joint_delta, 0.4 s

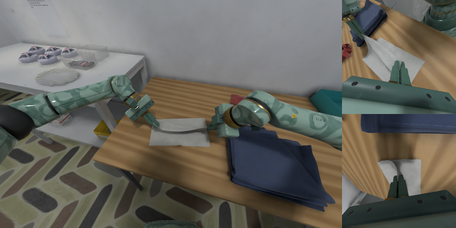R joints 79 55 -73 130 -145 89 136, 486 -165 863, 37 26 -89, -93 3 -38, 2. L joints 90 35 -86 86 -80 84 -150, 501 64 863, -35 -63 -69, -35 77 -53, 2. Torso joints 220. Base. Head 0 47. Camera 199 0 1252, 68 0 -73, 0 -100 0

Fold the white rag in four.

R444517477552395467556498 L493490474515465511365498 B500500500
